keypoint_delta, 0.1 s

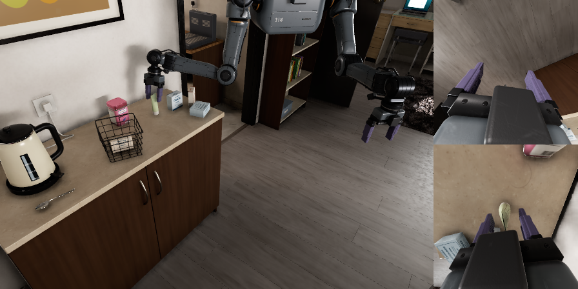R -314 684 1337, -10 98 -17, -92 -3 40, 56. L 627 604 892, 0 100 0, -98 0 -19, 94. Base. Camera 776, 1 59 81, 100 -2 0

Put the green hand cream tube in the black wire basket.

R497511500505498500505502500 L500500500 B500500500
